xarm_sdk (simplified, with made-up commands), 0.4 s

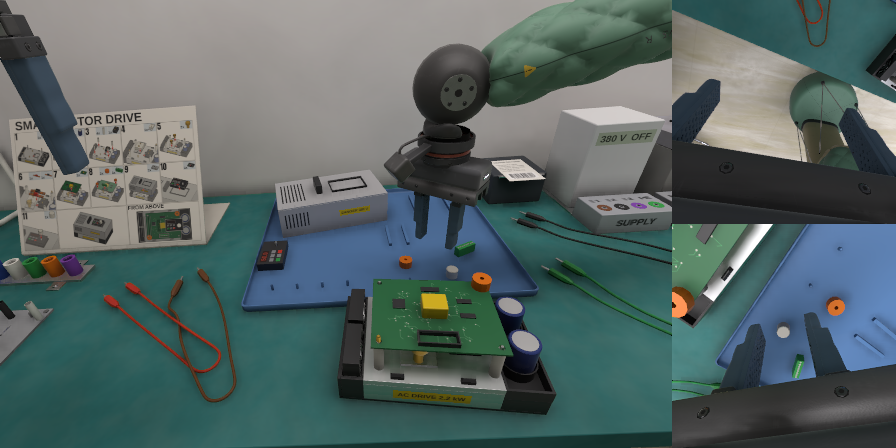R 664 33 965, -1 0 -100, 76 65 -1, 37. L 533 445 1182, 0 0 -100, 0 -100 0, 110. Camera 278 228 1251, 84 -10 -53, -16 -98 -7
right.set_servo_cartesian([664.1, 33.4, 965.1, -179.7, -0.3, 130.3])
right.set_gripper_position(289)
left.set_servo_cartesian([533.1, 445.4, 1182.2, 179.9, 0.1, 0.0])
left.set_gripper_position(850)

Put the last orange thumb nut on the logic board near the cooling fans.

right.set_servo_cartesian([728.8, 49.4, 916.3, -180.0, 0.1, 158.7])
left.set_servo_cartesian([532.1, 445.4, 1182.5, 179.9, 0.1, 0.0])
